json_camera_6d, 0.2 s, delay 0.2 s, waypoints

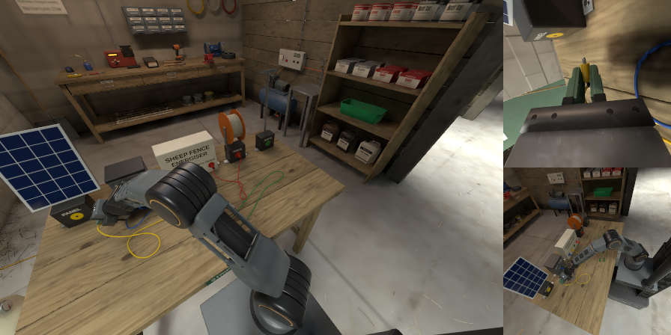R -535 185 609, -75 48 44, 61 27 75, 12. Base. Camera 601, 0 -75 -66
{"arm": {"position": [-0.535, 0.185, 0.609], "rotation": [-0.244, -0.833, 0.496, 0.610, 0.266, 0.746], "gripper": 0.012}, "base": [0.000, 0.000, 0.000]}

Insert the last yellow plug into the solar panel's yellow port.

{"arm": {"position": [-0.551, 0.186, 0.607], "rotation": [-0.251, -0.835, 0.490, 0.587, 0.271, 0.763], "gripper": 0.000}, "base": [0.000, 0.000, -0.001]}
